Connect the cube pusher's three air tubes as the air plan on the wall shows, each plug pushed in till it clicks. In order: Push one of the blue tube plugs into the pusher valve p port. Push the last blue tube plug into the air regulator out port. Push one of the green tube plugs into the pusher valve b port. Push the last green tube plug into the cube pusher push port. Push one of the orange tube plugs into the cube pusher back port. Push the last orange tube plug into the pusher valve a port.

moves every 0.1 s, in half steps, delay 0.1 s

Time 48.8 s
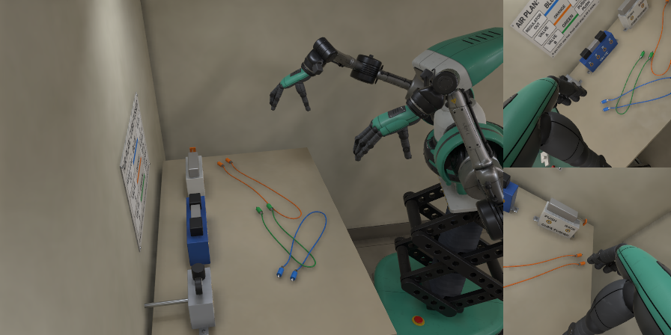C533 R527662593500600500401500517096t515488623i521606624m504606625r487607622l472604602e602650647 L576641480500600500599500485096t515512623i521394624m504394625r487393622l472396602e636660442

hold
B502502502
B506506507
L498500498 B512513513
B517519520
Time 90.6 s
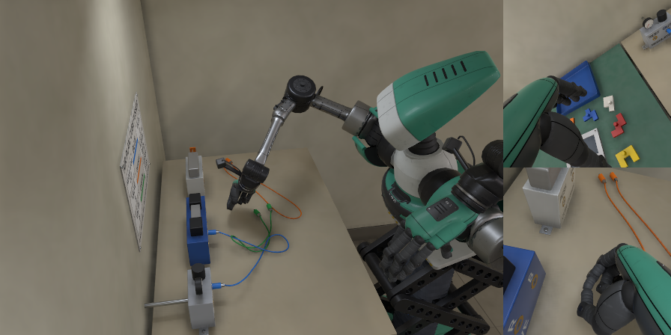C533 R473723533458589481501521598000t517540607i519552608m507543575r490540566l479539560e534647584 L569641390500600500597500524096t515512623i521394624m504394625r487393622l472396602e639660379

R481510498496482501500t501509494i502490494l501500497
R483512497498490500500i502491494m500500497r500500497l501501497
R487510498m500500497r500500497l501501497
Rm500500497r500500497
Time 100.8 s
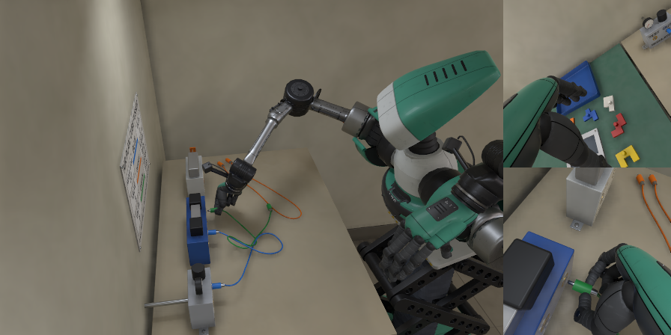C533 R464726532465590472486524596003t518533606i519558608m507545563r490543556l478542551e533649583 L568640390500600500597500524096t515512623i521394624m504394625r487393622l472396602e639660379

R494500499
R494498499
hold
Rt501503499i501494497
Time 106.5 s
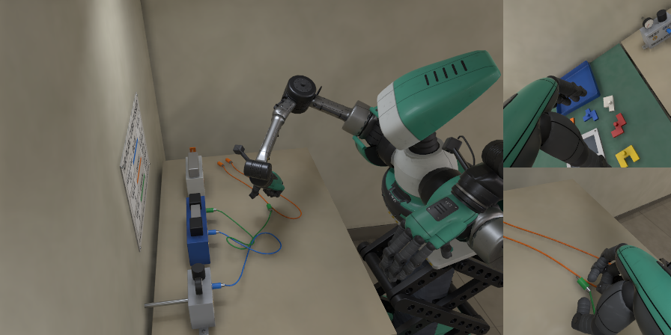C533 R501714539470592526576507565013t518527606i518567608m507544574r490540566l478539560e533644577 L569640390500600500597500524096t515512623i521394624m504394625r487393622l472396602e639660379

R520540508503534493500
R512540510503534493500
R506538509501530496500
R501532506502522498500
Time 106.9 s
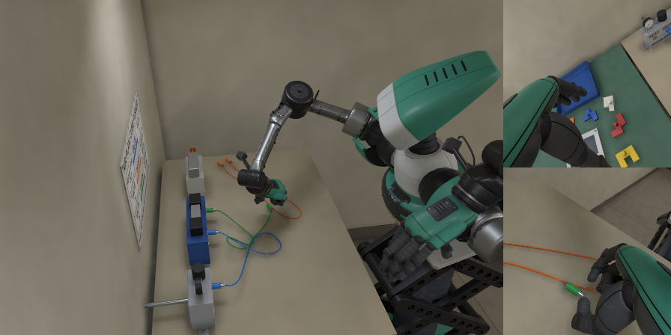C533 R506722541482592535590502543013t518527606i518567608m507544574r490540566l478539560e531649576 L569640390500600500597500524096t515512623i521394624m504394625r487393622l472396602e639660379

R499526506502512498500
R501522504500506498500
R501512504
R500504502
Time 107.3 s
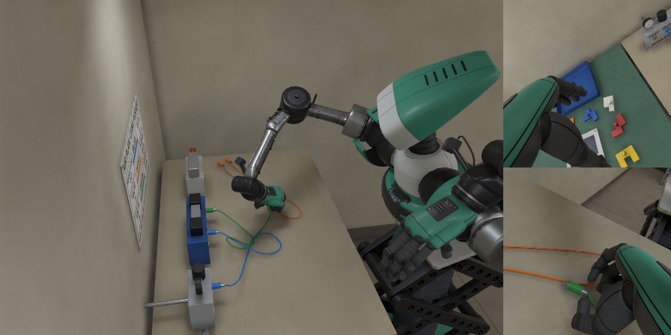C533 R507728542487592538595500532013t518527606i518567608m507544574r490540566l478539560e530653576 L568640390500600500597500524096t515512623i521394624m504394625r487393622l472396602e639660379

hold
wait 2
R503506505
R506514509
R507520513
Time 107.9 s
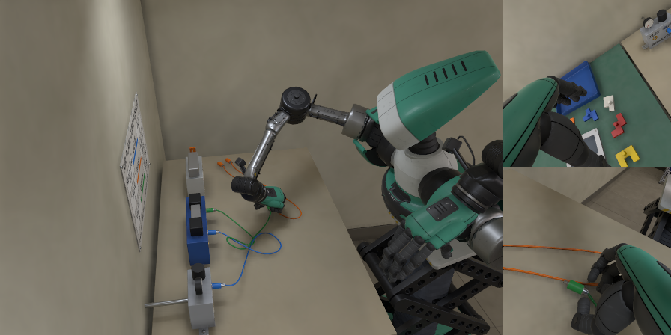C533 R507729543487592538595500532013t518527606i518567608m507544574r490540566l478539560e530653576 L568640390500600500597500524096t515512623i521394624m504394625r487393622l472396602e639660379

R505520513
R500516512
R499512506
R496510503
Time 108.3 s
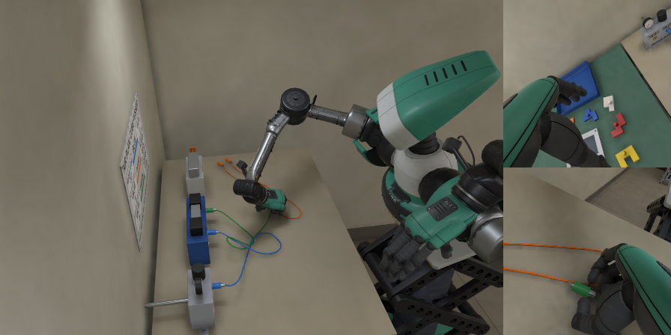C533 R508734545487592538595500532013t518527606i518567608m507544574r490540566l478539560e530655578 L568640390500600500597500524096t515512623i521394624m504394625r487393622l472396602e639660379

R494508499
R489504496
R485500495
R482500493
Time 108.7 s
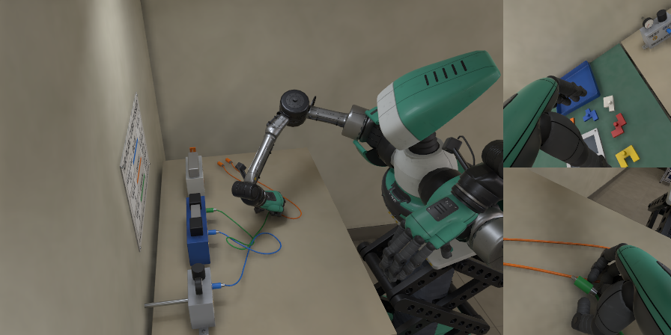C533 R506735545487592538595500532013t518527606i518567608m507544574r490540566l478539560e529656577 L569640390500600500597500524096t515512623i521394624m504394625r487393622l472396602e639660379

R480500494
R482500493
R485498495
R487498496
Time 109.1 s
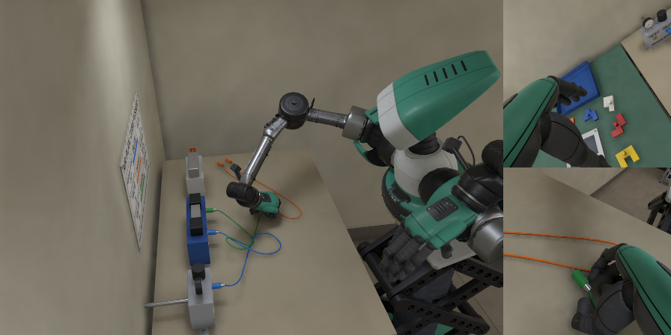C533 R502735544488592538595500532013t518527606i518567608m507544574r490540566l478539560e528657573 L568640390500600500597500524096t515512623i521394624m504394625r487393622l472396602e639660379

R489500498
hold
hold
R500498500
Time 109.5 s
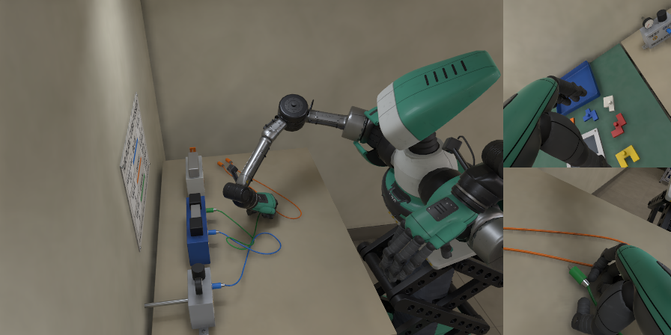C533 R500736543488592538595500532013t518527606i518567608m507544574r490540566l478539560e528657572 L568640390500600500597500524096t515512623i521394624m504394625r487393622l472396602e639660379

hold
hold
hold
R502498502500508500500
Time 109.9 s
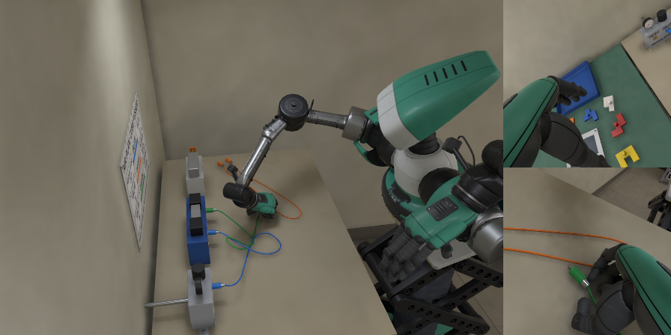C533 R500735543487592538595500532013t518527606i518567608m507544574r490540566l478539560e528657572 L568640390500600500597500524096t515512623i521394624m504394625r487393622l472396602e639660379

R503498505500518500500
R504498507498526500500
R506498509498530500500
R506500509500532500500
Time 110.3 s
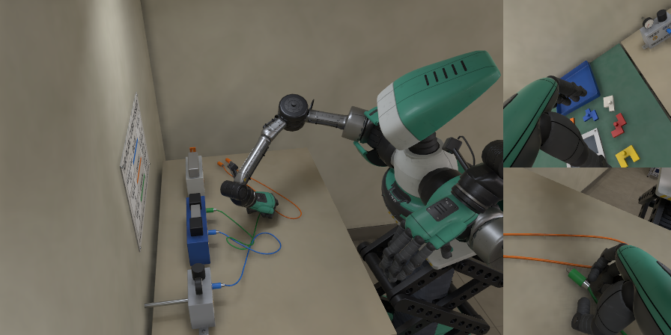C533 R501735544491592539598500521013t518527606i518567608m507544574r490540566l478539560e528658574 L568641390500600500597500524096t515512623i521394624m504394625r487393622l472396602e639660379

R502500512500532500500
R502500512500532500500e505500515
R502500512498528500500
R500498510498524500500
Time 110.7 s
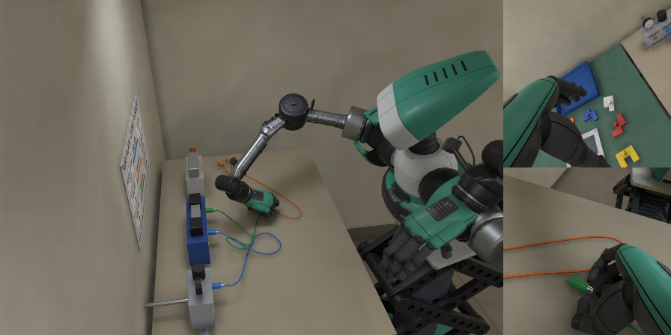C533 R502735547502592539600500495013t518527606i518567608m507544574r490540566l478539560e529659578 L568640390500600500597500524096t515512623i521394624m504394625r487393622l472396602e639660379

R500500508500518500500t500502500i500498500
R493500507500510500500m500500499l501500499
R491502504m499500500l501500500
R492504502t500502499i500498499m500500499l500500499
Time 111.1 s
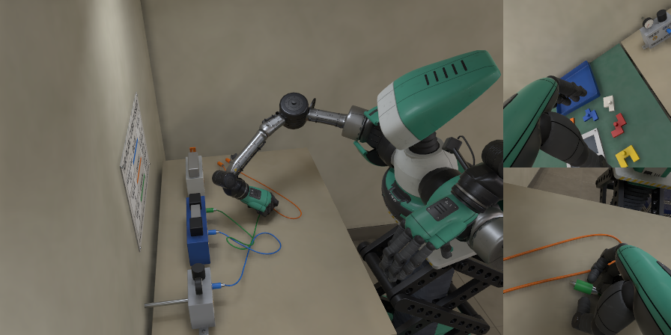C533 R501735548506592539599500484011t518528606i518566608m507544574r490540566l478539560e530659580 L568640390500600500597500524096t515512623i521394624m504394625r487393622l472396602e639660379

R494506501t500506498i501495498m500500497r500501498l500501498
R496506501t500509497i501491496r500500497l501500497
R500506500i501493497m500500497r500500497l501501497
Rt499496502i499504502m500500502r500500502l500500502
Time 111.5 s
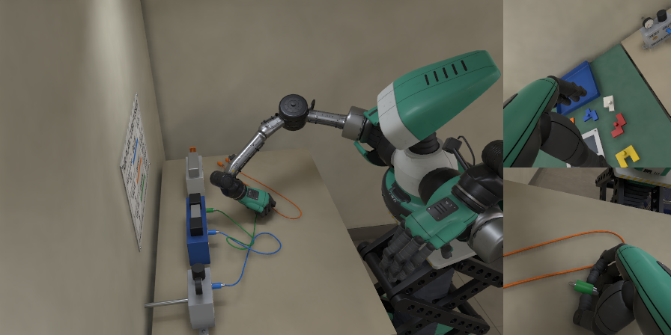C533 R500736549506592538599500484004t518533604i518561606m506544572r490540564l479539558e529660579 L568640390500600500597500524096t515512623i521394624m504394625r487393622l472396602e639660379

Rt500494503i499505503r500500502l500500502
Rt500496502i500502502m500500503r500500503
R500502500t501503499i501495499m499500500r500500499l500500499
Rt500508497i501491497m500500497r500500497l500500497
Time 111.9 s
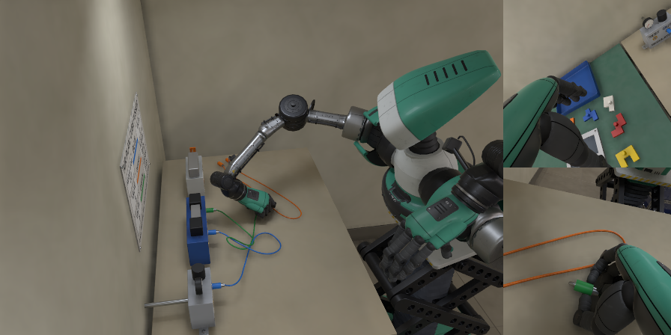C533 R500737548506592538599500484008t518530606i518564608m506543573r490540565l479539559e529661579 L569640390500600500597500524096t515512623i521394624m504394625r487393622l472396602e639660379

Rt500509496i501491496l501500497
Rt500506498i501494498m500500497r500500497
Rt500506498i501494498m500500497r500500497l501501498
Rm500500497l500501498
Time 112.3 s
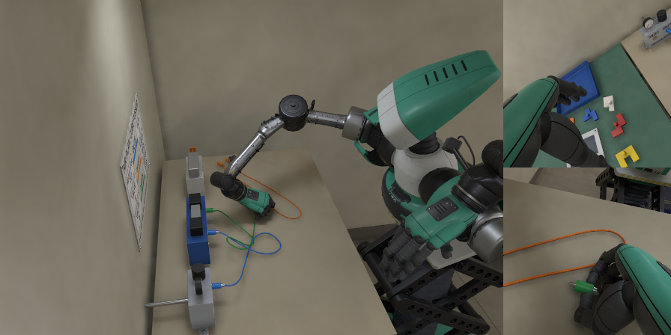C533 R500737548506592538599500484002t518534605i518559606m506543570r490540562l479539556e529661579 L569640390500600500597500524096t515512623i521394624m504394625r487393622l472396602e639660379

Rt500507497i501493497m500500497r500500497l500500498
Rt501508497i502492497m500500497r500501497l500500498
hold
Rm500500497r500501498l500501498
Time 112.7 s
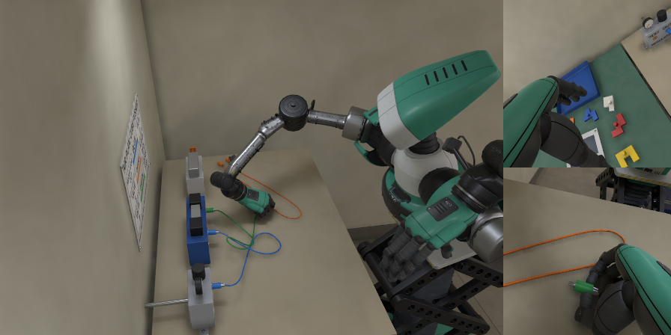C533 R500737548506592538599500484002t518535605i519559607m506544566r490540558l479540553e529661579 L569640390500600500597500524096t515512623i521394624m504394625r487393622l472396602e639660379

R500500502
R500494502
R500488502i500492496m500501499r500501499l500501499
R500476500500494500500
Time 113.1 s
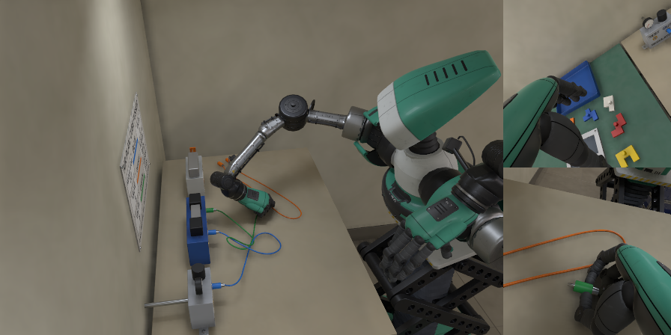C533 R500737549506592538599500484002t518534606i520559607m506544564r490541557l478541552e529661579 L568641390500600500597500524096t515512623i521394624m504394625r487393622l472396602e639660379

R500468500500486502500
R498462502501476504500r499502499
R497460505501468504500
R495458505501464504500
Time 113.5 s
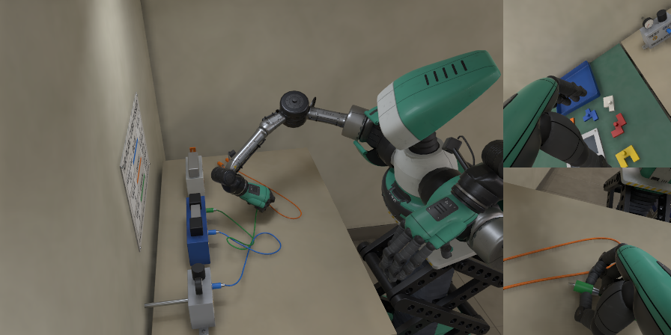C533 R500731549501592539600502494002t518534606i518559607m506544563r490542556l478542551e530657580 L568640390500600500597500524096t515512623i521394624m504394625r487393622l472396602e639660379

R495458507499462504500
R494460509499462504500
R488464513499462506500e512468510
R483468518501462504500
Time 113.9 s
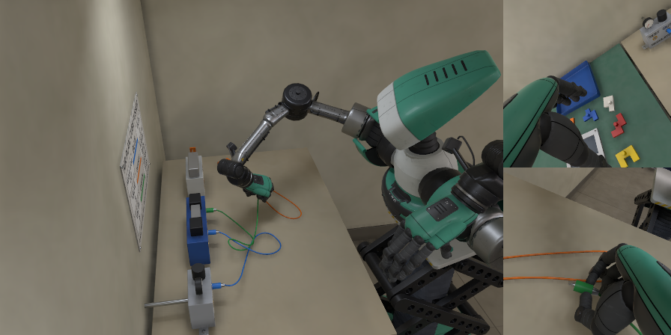C533 R498721550485592536597506525002t518534606i518559607m506544563r490543556l478542551e532649582 L568640390500600500597500524096t515512623i521394624m504394625r487393622l472396602e639660379

R480472522501462504500
R477480527499462504500
R476486531497460505500
R476490531497460505500
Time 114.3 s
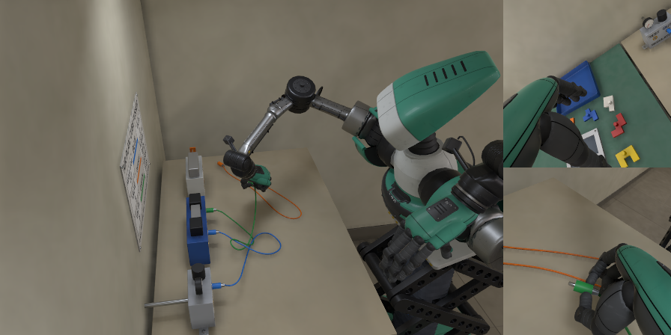C533 R492716555473592529585509551002t518534606i518559607m506544563r490543556l478542551e535646586 L568640390500600500597500524096t515512623i521394624m504394625r487393622l472396602e639660379

R474492532497462505500
R472496532497462505500
R472498532497462505500
R472500532497462505500
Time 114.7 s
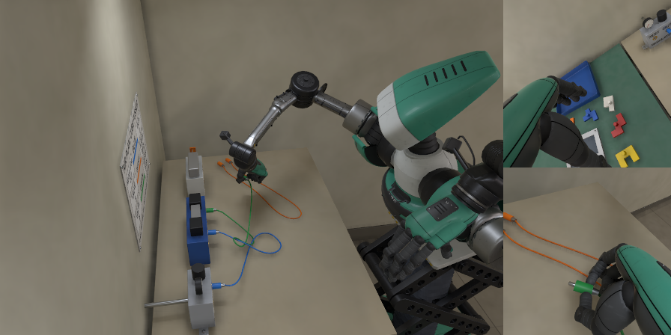C533 R487715561464592518569513571002t518534606i518559607m506544563r490543556l478542551e538646592 L569640390500600500597500524096t515512623i521394624m504394625r487393622l472396602e639660379

R472502532496462503500e523498532
R471506530496462503500
R469506527496460503500e524518540
R468512525496460503500e522530540
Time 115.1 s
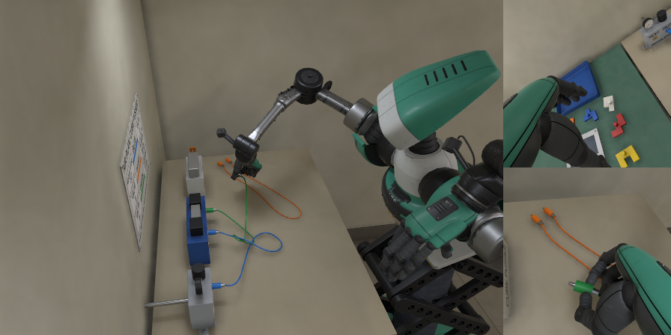C533 R480715567459591505546516587002t518534606i518559607m506544563r490543556l478542551e543646599 L569640390500600500597500524096t515512623i521394624m504394625r487393622l472396602e639660379

R468516525495462503500e525534542
R467516521495462503500e522536537
R467518519495462503500e521534533
R469522516496462503500e518532527
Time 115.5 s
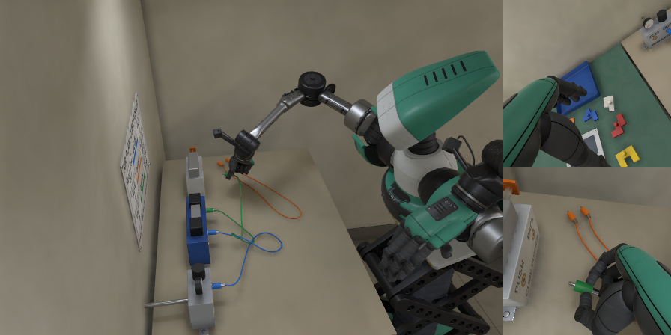C533 R472719571459590488516520597002t518534606i518559607m506544563r490543556l478542551e548655609 L568640390500600500597500524096t515512623i521394624m504394625r487393622l472396602e639660379

R470520514496464503500e519524523
R476520511496470501500
R479516508496478501500
R482516503496486501500
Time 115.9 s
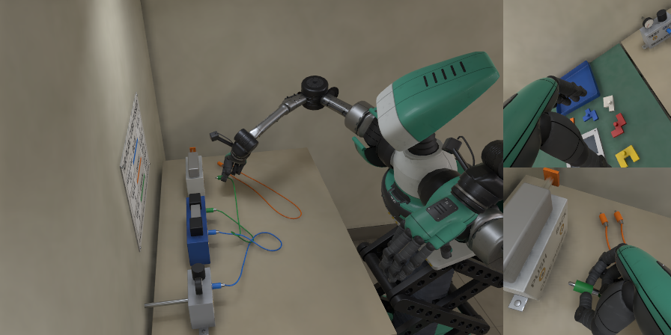C533 R467723573463590477494523597002t518534606i518559607m506544563r490543556l478542551e550658612 L568641390500600500597500524096t515512623i521394624m504394625r487393622l472396602e638660379

R486514503498492500500
R492510502
hold
hold
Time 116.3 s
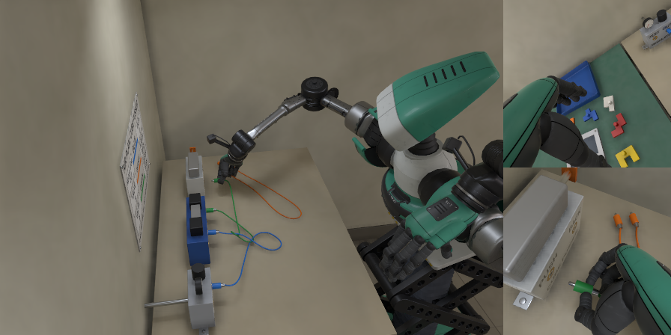C533 R464726574465590473487524596002t518534606i518559607m506544563r490543556l478542551e550659612 L568640390500600500597500524096t515512623i521394624m504394625r487393622l472396602e638660379

R500498500
R498498500
R488498500500502498500
R480498500501504494500
R477498498
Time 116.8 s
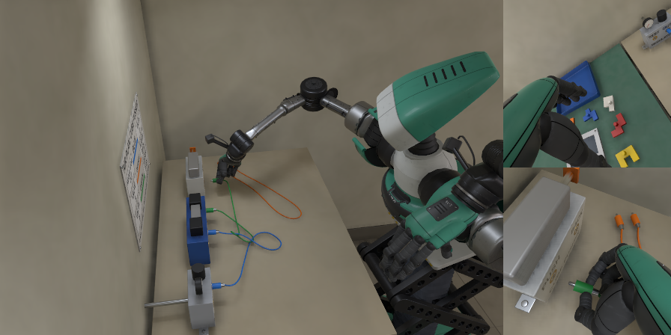C533 R462726574465590473488524596002t518534606i518559607m506544563r490543556l478542551e550659611 L569640390500600500597500524096t515512623i521394624m504394625r487393622l472396602e638660379

R481498498500502498500
R485498499
R487498498500500500500
R489498498
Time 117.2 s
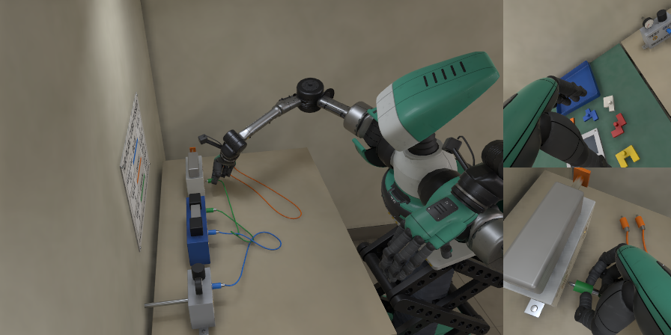C533 R458726573467590474490524596002t518534606i518559607m506544563r490543556l478542551e546658608 L568640390500600500597500524096t515512623i521394624m504394625r487393622l472396602e638660379

R492500500
R494500499
R494498499
hold
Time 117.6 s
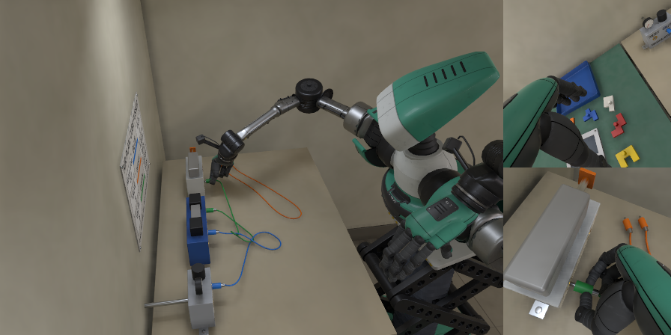C533 R457726573467591474490524596002t518534606i518559607m506544563r490543556l478542551e545658606 L569640390500600500597500524096t515512623i521394624m504394625r487393622l472396602e638660379

hold
hold
Rt503514493i503487492r500500501
Rt503519490i504483489
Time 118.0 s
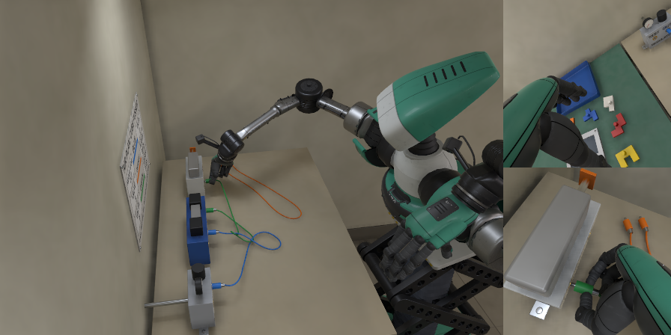C533 R456726573467591474490524596002t518534606i518559607m506544563r490543556l478542551e545658606 L569640390500600500597500524096t515512623i521394624m504394625r487393622l472396602e638660379

R496500499i504482489
R492500500t503519489r500500499
R489500498
R485500499
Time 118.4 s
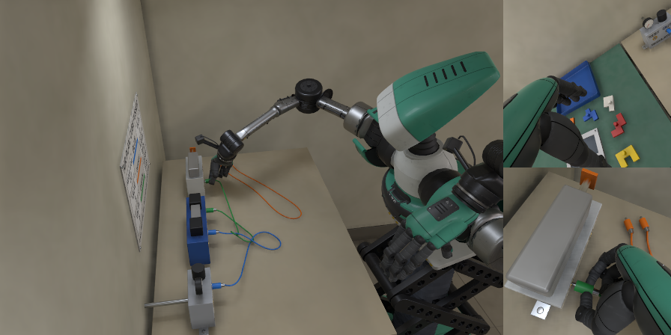C533 R456726573467591474490524596001t517535606i518558607m506544563r490543556l478542551e544658606 L569640390500600500597500524096t515512623i521394624m504394625r487393622l472396602e638660379

R484498499
R482498500
hold
hold
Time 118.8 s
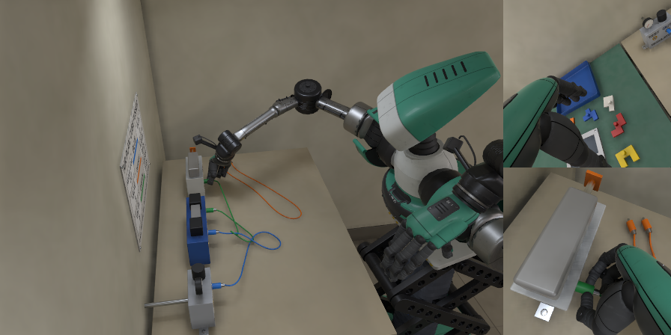C533 R454726573467591474490524597001t516535605i518558607m506544563r490543556l478542551e543658605 L569640390500600500597500524096t515512623i521394624m504394625r487393622l472396602e638660379

hold
R496498499500500500500
R500498500
R502498500
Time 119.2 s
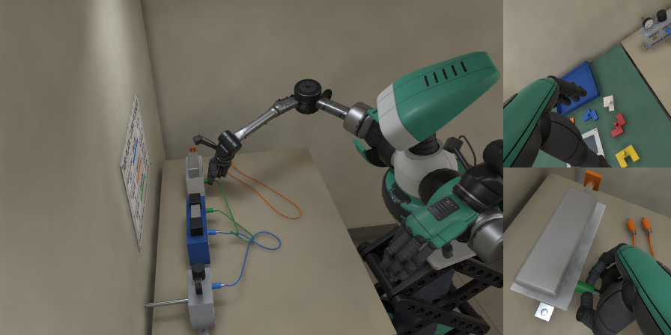C533 R455726573467591474490524597001t517535606i518558607m506544563r490543556l478542551e543658605 L569640390500600500597500524096t515512623i521394624m504394625r487393622l472396602e639660379

R504498501
R504498501
hold
hold
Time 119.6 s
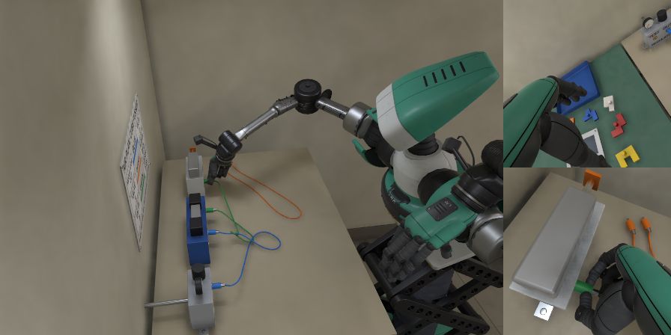C533 R455726573467591474490524597001t518535606i518558607m506544563r490543556l478542551e544658605 L568641390500600500597500524096t515512623i521394624m504394625r487393622l472396602e638660379

Rt502510495i502491495
Rt499500500i500499500
Rt500499500i500501500
Rt500498500i500501500
Rt500498499i500502499
Rt500497500i500502499
Rt499497501i499503500
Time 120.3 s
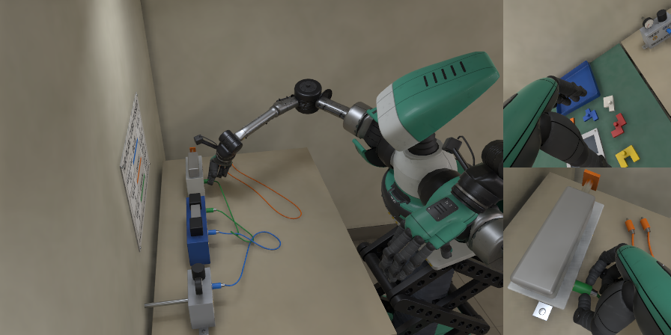C533 R455726573467591474490524597005t518532606i518560607m506544563r490543556l478542551e544658605 L568640390500600500597500524096t515512623i521394624m504394625r487393622l472396602e638660379

Rt499498500
R505492503t499500500m500499504r500499502l500499501
R512478508i500501500m500499507r500498506l501498505
R520464517502504500500m500499509r500499505l500499504
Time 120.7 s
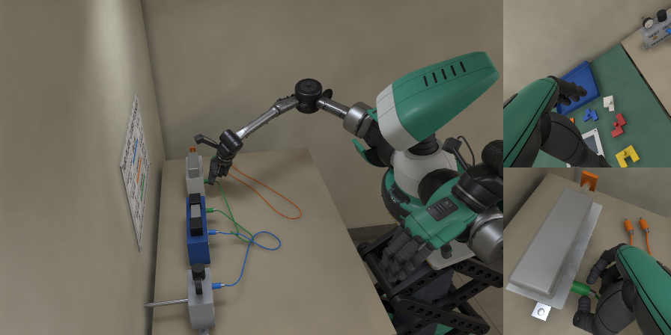C533 R456725574467591474490524597008t517530606i518563608m506544565r490542557l478541551e544658606 L568641390500600500597500524096t515512623i521394624m504394625r487393622l472396602e638660379

R525458526504512501500r500499503l500499503
R527458533504522501500t500497500i500503500m500500504r500498504l501498503
R524464540506530501500l501498503
R521470547510534500500m500500502
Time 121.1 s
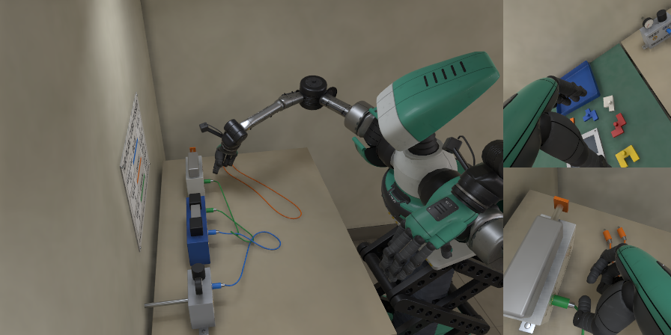C533 R461716580463591480501521598010t517529606i518565607m506543573r490540563l478539556e548657610 L569640390500600500597500524096t515512623i521394624m504394625r487393622l472396602e638660379

R519476553510536500500r500500502
R516484558510536500500l500501501e504488499
R514490558510534498500r500501501e497492496
R510496559510534498500r500501501e495498495
